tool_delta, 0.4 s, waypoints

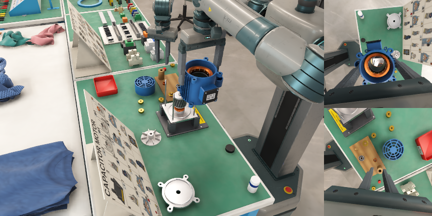R 6 673 1116, 0 100 0, -95 0 33, 35. L 123 504 736, -1 100 0, -93 0 -38, 114. Base. Camera 1621, 0 66 75, 100 0 0

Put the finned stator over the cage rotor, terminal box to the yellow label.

R499500500500500500500 L472502479500500438490 B500500500
